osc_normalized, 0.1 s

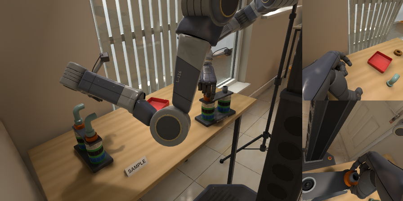R 227 -31 129, -1 0 -100, -71 71 1, 18, tips 0 23 122, 18 66 124, 6 45 63, -10 43 56, -22 42 51. L 422 321 203, -10 -59 -80, -99 17 0, 43, tips 15 -7 120, 15 -86 120, 6 -43 74, -10 -40 66, -21 -39 60. Base. Camera -208 634 534, 70 -54 -46, -65 -76 -9

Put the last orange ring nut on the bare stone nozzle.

[0.000, 0.000, 0.000, 0.000, -0.005, -0.094, 0.94, 0.000, 0.000, 0.000, 0.000, 0.000, 0.000, 0.000, 0.000, 0.000, 0.000, 0.000, 0.000, 0.000, 0.000, 0.000, 0.000, 0.000, 0.000, 0.000, 0.000, 0.000, 0.11, 0.000, 0.000, 0.000, 0.000, 0.000, 0.000, 0.000, 0.000, 0.000, 0.000, 0.000, 0.000, 0.000, 0.000, 0.000, 0.000, 0.000, 0.000]
